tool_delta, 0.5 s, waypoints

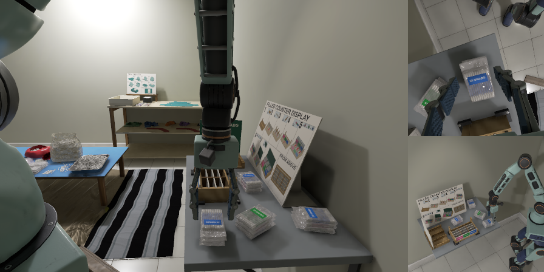R 31 314 429, 0 100 -4, -100 0 -1, 72. Base. Camera 400, 1 28 96, 100 -3 0

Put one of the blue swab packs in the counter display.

R499499538500500500500 B500500500
